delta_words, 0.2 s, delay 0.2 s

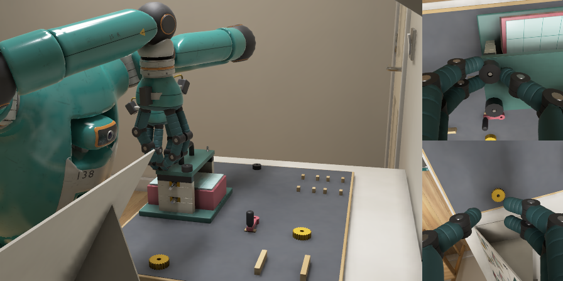R -95 275 886, 0 100 0, 86 0 -51, 24, tips 0 -21 146, 12 20 146, -12 20 147. L -112 345 1067, 1 100 0, 42 -1 91, 15, tips 0 15 145, 12 -18 147, -12 -15 146. Base. Camera 1285, -1 27 96, 100 2 0

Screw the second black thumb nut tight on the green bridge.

R up 1 open 1t500500500i500500500m500500500 L right 0 tipaway 0 open 9t500505500i500497500m500496500 B500500500
